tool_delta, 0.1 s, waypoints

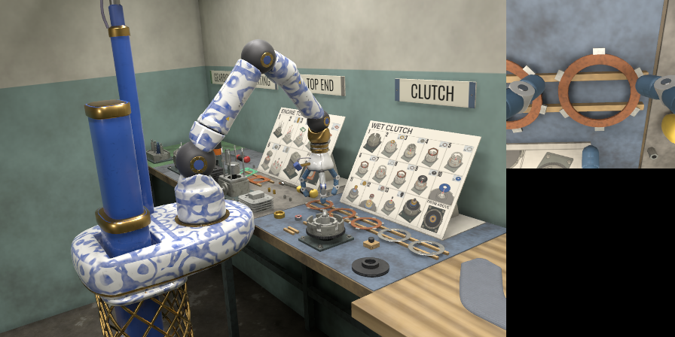R 187 532 1532, -1 100 -1, 1 1 100, 90, tips 0 -53 146, 46 26 147, -46 26 146. Base. Camera 580, -2 27 96, 100 8 0

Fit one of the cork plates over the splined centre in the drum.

R499506510499499499501t500499500i500500500m500500500 B500500500
